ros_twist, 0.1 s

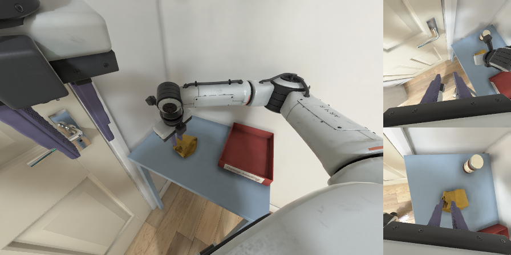R 508 -136 97, 29 -11 -95, 35 -91 21, 24. L 341 54 350, 29 10 -95, 34 -94 0, 40. Base. Head -25 42. Camera 146 -36 502, 67 -31 -67, -42 -91 0

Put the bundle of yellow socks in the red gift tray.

right_twist: {linear: {x: 0.026, y: -0.050, z: 0.039}, angular: {x: 0.25, y: 0.23, z: -1.13}}
right_gripper: {position: 0.024}
left_twist: {linear: {x: 0.000, y: 0.000, z: 0.000}, angular: {x: 0.00, y: 0.00, z: 0.00}}
left_gripper: {position: 0.040}
cmd_vel: {linear: {x: 0.000, y: 0.000}, angular: {z: 0.00}}
head: {pan: 0.00, tilt: 0.00}
